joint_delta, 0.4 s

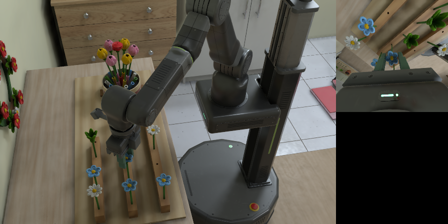R joints -48 43 61 0 75 83, 509 400 180, 1 0 -100, -57 -82 0, 34. Torso joints 436. Base. Camera 505 1095 1030, -12 -71 -69, -98 17 0

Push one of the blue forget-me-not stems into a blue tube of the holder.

R497421519500561503497 B500500500
